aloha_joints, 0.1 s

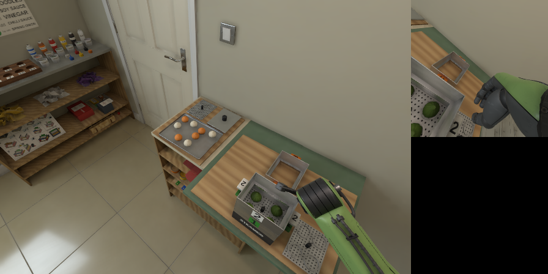R joints -13 37 131 -103 59, 348 -362 217, -13 -9 -99, 65 -76 -2, 18, tips 15 30 124, 23 63 125, 6 63 125, -10 40 66. Torso joints 868. Base. Camera 128 -9 822, 67 -8 -74, -11 -99 0
[-0.231, 0.640, 2.288, -1.804, 1.035, 0.19, 0.015, 0.030, 0.124, 0.023, 0.063, 0.125, 0.006, 0.063, 0.125, -0.010, 0.040, 0.066, 0.868, 0.000, 0.000, 0.000]

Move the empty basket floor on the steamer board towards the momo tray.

[-0.464, 0.770, 2.276, -1.565, 1.144, 0.19, 0.014, 0.030, 0.124, 0.023, 0.063, 0.125, 0.006, 0.063, 0.125, -0.010, 0.040, 0.066, 0.868, 0.000, 0.000, 0.000]
